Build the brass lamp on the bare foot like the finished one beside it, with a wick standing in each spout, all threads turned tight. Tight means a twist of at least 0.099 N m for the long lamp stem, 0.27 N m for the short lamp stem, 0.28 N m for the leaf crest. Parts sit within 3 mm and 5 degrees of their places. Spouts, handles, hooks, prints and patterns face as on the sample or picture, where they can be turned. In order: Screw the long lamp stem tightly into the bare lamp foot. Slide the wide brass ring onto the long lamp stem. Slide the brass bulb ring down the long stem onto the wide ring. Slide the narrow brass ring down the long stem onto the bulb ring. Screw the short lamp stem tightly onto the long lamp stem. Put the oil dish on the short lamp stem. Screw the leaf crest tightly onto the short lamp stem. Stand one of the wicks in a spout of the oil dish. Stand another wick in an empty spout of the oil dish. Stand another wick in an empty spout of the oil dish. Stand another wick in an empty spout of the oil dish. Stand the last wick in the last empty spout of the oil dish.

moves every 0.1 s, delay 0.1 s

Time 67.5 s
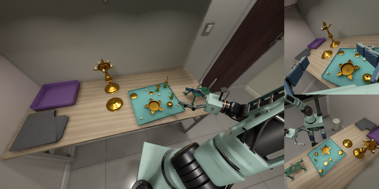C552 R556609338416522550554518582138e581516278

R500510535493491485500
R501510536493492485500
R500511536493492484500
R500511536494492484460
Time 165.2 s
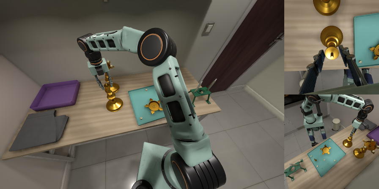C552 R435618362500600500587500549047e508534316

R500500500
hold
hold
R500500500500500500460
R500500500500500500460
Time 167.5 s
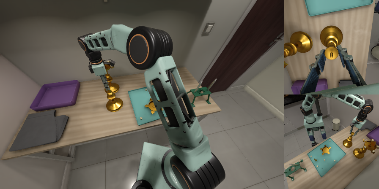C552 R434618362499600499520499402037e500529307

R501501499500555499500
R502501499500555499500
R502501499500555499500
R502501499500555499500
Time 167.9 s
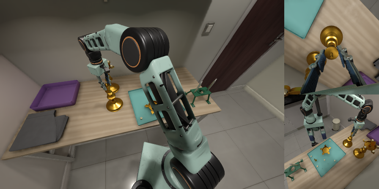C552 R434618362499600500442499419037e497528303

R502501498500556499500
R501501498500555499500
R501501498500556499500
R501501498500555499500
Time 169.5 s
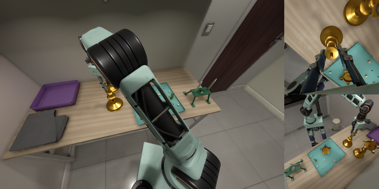C552 R435618362499600500524500597041e485528292

hold
R500499501500497500500
R500499500500486500500
R499500500500473500500
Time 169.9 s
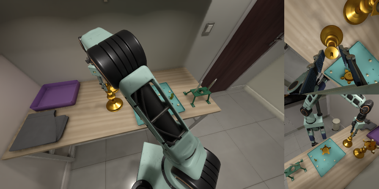C552 R435618362500600499520501598047e485528293

R499500500500459500500
R500500500500450500500
R501500500499445500500
R500500500499445500500
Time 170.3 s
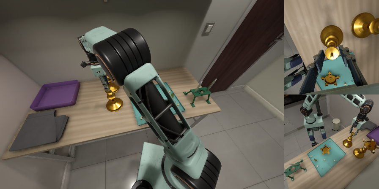C552 R435618362500600500457500590047e488528296

R499500501499445501500
R499500500500445501500
R500500500500446500500
R500500500500445500500
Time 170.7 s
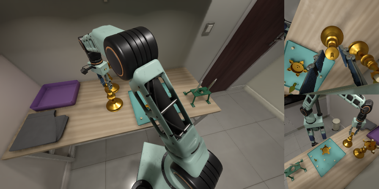C552 R434619362500600500405500530047e492527299

R500500500499445500500
R500500500499444500500
R500500500500445500500
R500500500500446500500
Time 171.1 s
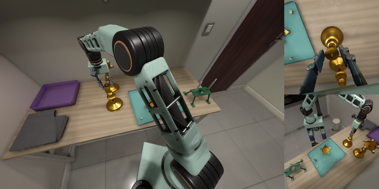C552 R435618362500600499414500449047e496528303

R500500500500446500500
R500500500499445500500
R500500500499445500500
R500500500500444500500
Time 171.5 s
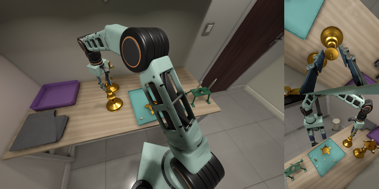C552 R435618362500600499478500402047e499529306

R500500500500445501500
R500500500500445500500
R500500500500445500500
R499500500499446500500
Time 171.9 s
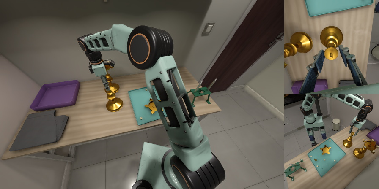C552 R435618362500600500557500418047e503530310

R500500500499445500500
R500500500500445500500
R500500500500444500500
R499500500500446500500
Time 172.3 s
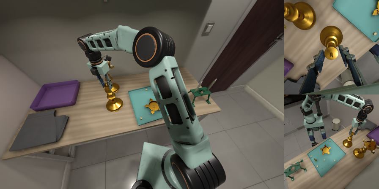C552 R435618361500600499599500487047e506533314

R500500500500455501500
R500500500500464500500
R500500500500478500500
R500501500500488500500
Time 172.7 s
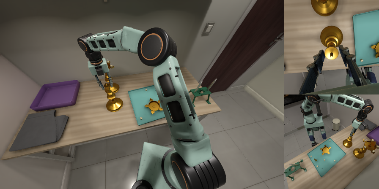C552 R434618362500600500588500547047e508535316

R500500500
R500500500500499500500
hold
R500500500500500500460
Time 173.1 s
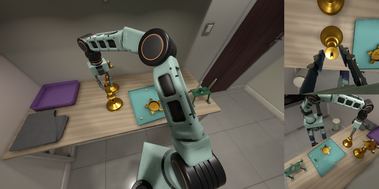C552 R435618362500600500585500553047e508535316

R500500500500500500460
R500500500500500500460
R499500500500500500461
hold
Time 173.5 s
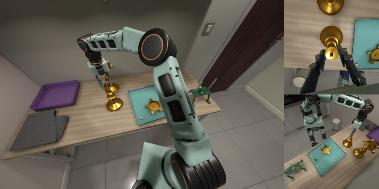C552 R435618362500600500585500553038e508535316

hold
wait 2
R500500500500512500500
R500500500500526500500
R500500500500538500500
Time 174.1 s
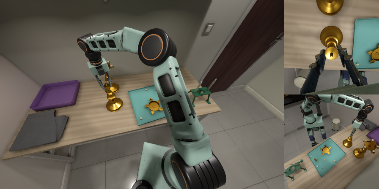C552 R435618362500600500591500542038e508534315

R500500500500545500500
R500500500500549500500
R500500500500550500500
R500500500500549500500
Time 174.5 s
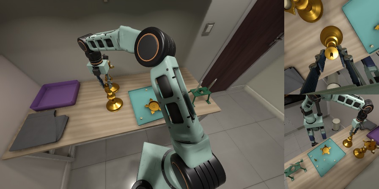C552 R435618362500600499597500476038e505532312

R500500500501549500500
R501500500501549500500
R501500500500548500500
R501500500500549500500
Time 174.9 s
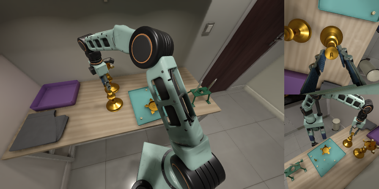C552 R435618362500600499556500417038e502530309

R501500499501548499500
R501501499501542499500
R501501499500534499500
R501502499500527500500
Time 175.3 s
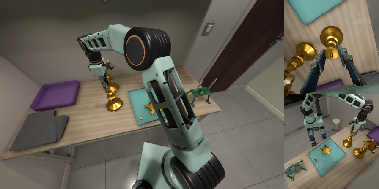C552 R434618362500600499493499400038e499529306

R501504499501521500500
R501506499500520499500
R501507499500519499500
R501508499500518499500
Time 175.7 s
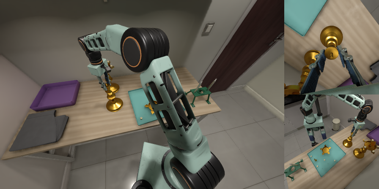C552 R434619362499600499462499408038e498529305

R501509499500517499500
R501509499500514499500
R501510499500512499500
R501510499500509499500
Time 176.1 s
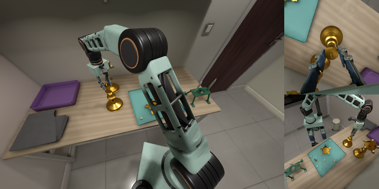C551 R434619362499600500442499418038e497528304

R501510499500507499500
hold
hold
R501505499499502498515
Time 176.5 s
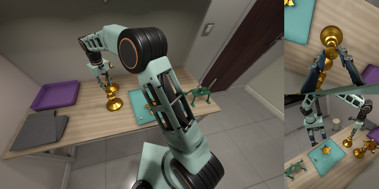C551 R434619362499600500437499422038e497528304

R501501498
R501500499
hold
hold
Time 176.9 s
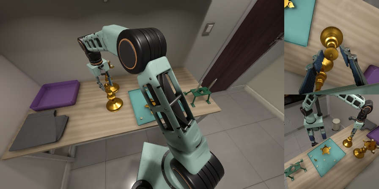C552 R435618362500600499436500423053e497528304

hold
hold
hold
R500500500500488501500
R500500500500474501500
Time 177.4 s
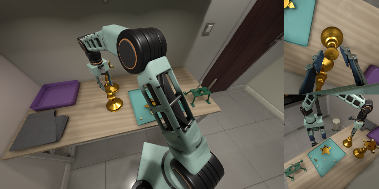C552 R435619362500600499438500422053e497528304

R500500500500462500500
R499500500499457500500
R500496500499471500500
R502490500500489500500
